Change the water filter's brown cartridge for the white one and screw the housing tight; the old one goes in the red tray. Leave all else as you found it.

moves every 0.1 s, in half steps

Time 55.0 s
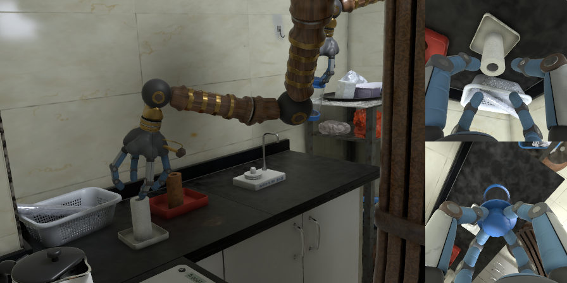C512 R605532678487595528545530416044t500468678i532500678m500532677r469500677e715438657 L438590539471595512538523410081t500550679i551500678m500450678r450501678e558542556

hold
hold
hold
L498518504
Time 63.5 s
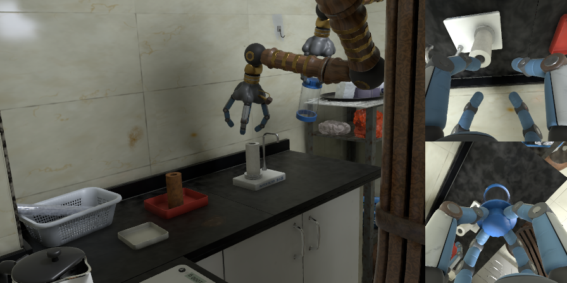C512 R599532676487596525549528418044t500469678i532500678m500532678r469500678e708438661 L524570645483596524480521404082t500551679i550500679m500450679r450500679e614520561

R401500467492476491500 L418498430e467520501
R397500465491474492500 L418500430501498502500e464522503
R398500464491474492500 L419500429501496502500e461520506
R400498463491474492500 L422500430e459520507
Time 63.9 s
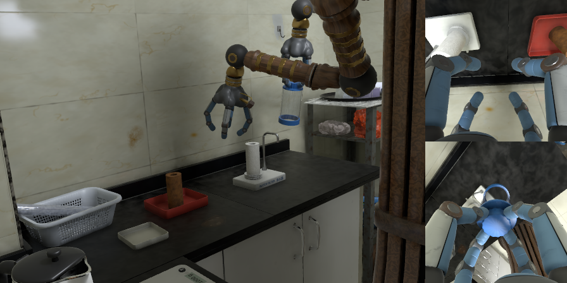C512 R580533669490598517564520426044t500469678i532500678m500532678r469500678e684439669 L508570632482595525481521404082t500551679i550500679m500450679r450500679e607525561

R400498463492474494500 L422498430501498502500e454518509
R398500464492474494500 L423498431503498500500e452518511
R397500465491474492500 L420500431e448516512
R396500464491476492500 L420500431501498502500e445516511
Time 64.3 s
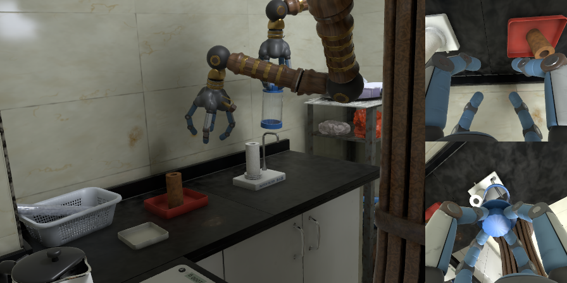C512 R555534661495600507580509441044t500469678i532500678m500532678r469500678e659441672 L489570615482595526482523404082t500551679i550500679m500450679r450500679e597529562

R400506466492476494500 L431498440e451514509
R409520468492476494500 L451500455501498502500e459510507
R432532473493482495500 L469498471
R465540485 L489498486
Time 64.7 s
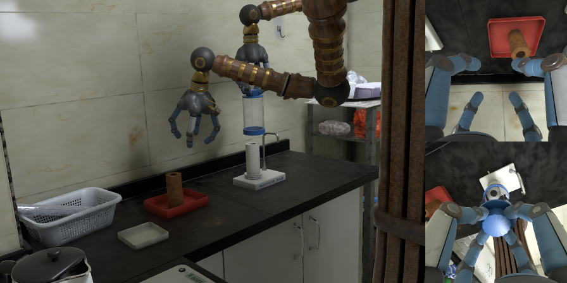C512 R535538654500600500589500455044t500469678i532500678m500532678r469500678e636446669 L477570606481594527483523404082t500551679i550500679m500450679r450500679e589531563

R492534494501498502500
R503516497
hold
hold
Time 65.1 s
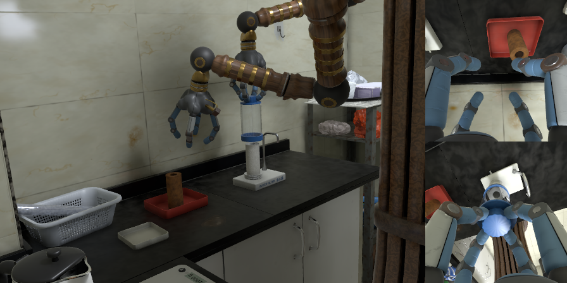C512 R534543654500600501590501456044t500469678i532500678m500532678r469500678e635450669 L477570605480594526483523404082t500551679i550500679m500450679r450500679e589532563

hold
hold
hold
hold
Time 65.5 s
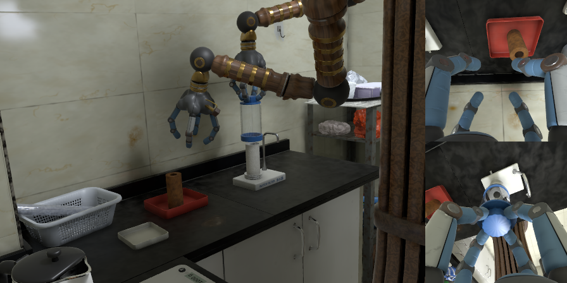C512 R534543654499600501590501456044t500469678i532500678m500532678r469500678e635450669 L477570605480594526483523404082t500551679i550500679m500450679r450500679e589532563

R500498497
hold
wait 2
R500516497
R500542497e489528496
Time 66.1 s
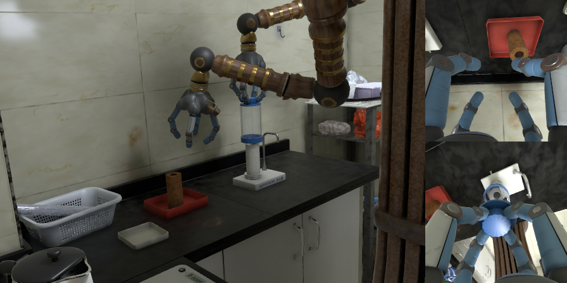C512 R534546653499600501590501456044t500469678i532500678m500532678r469500678e635451669 L477570605480594526483523404082t500551679i550500679m500450679r450500679e589532563

R500570497e486540496 Le494496505
R502588499500500500500e484552493
R500596497e485558491
R499590498e486558489
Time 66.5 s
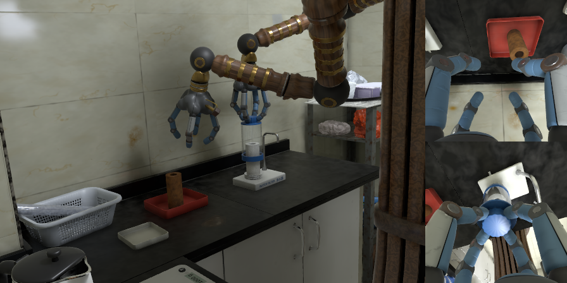C512 R534566654500600500590500456044t500469678i532500678m500532678r469500678e632461667 L477570605480594526483523404082t500551679i550500679m500450679r450500679e589531563

R502574496e490546490
R502552496
R500532497
R500522497
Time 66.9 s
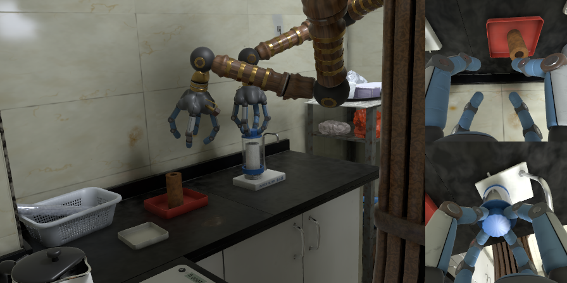C512 R534577654500600500590500456044t500469678i532500678m500532678r469500678e631469666 L477570605480594526483523404082t500551679i550500679m500450679r450500679e589531563

R500520497
R500518497
R500508497
hold
